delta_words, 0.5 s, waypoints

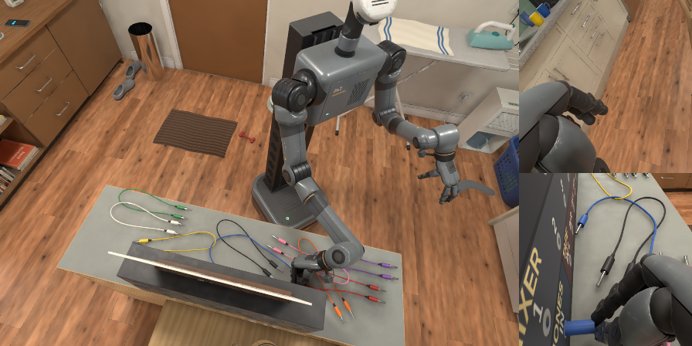R 181 1031 186, -15 84 -52, -79 22 58, 0, tips 14 41 123, 24 55 126, 6 44 70, -13 41 62. L 710 910 512, 0 100 0, -50 0 87, 96, tips 17 13 122, 29 -106 123, 6 -107 125, -18 -107 121. Base. Camera 1076, 4 85 52, 100 -5 0

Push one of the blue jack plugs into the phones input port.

R left 1 down 3 tipaway 0 open 7t504487500i501510499m500500505r500500504 L left 1 down 1 near 4 tipaway 0 B500500499
